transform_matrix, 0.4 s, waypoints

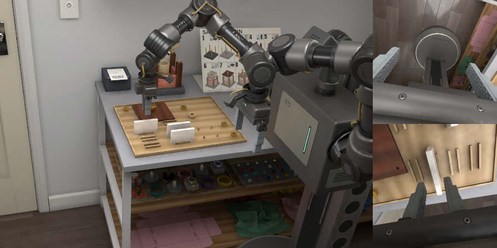R 518 -412 116, 0 0 -100, -1 100 0, 30. L 370 112 307, 0 0 -100, 0 -100 0, 110. Base. Camera 932 1040 982, -32 -79 -52, -94 33 8
right matrix: -1.000 -0.011 -0.004 0.518 -0.011 1.000 -0.003 -0.412 0.004 -0.003 -1.000 0.116; gripper: 0.030
left matrix: 1.000 0.001 0.000 0.370 0.001 -1.000 0.000 0.112 0.000 0.000 -1.000 0.307; gripper: 0.110
base: 0.000 0.000 0.000

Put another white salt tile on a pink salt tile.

right matrix: -1.000 -0.011 -0.001 0.518 -0.011 1.000 -0.001 -0.412 0.001 -0.001 -1.000 0.061
left matrix: 1.000 0.001 0.000 0.370 0.001 -1.000 -0.001 0.112 0.000 0.001 -1.000 0.307
